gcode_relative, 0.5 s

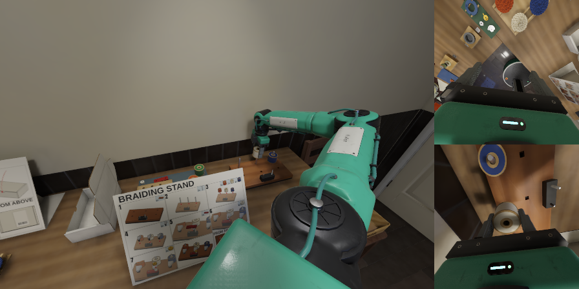R 368 -789 115, 0 0 -100, -76 65 0, 53. L 624 336 377, 0 0 -100, 0 -100 0, 110. Base. Head -53 35. Camera 107 -72 681, 49 -65 -58, -80 -60 0

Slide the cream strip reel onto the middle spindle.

T1 G91 G1 X0.1 Y-0.4 Z-36.6 A0.0 B0.0 C0.0 S43.2
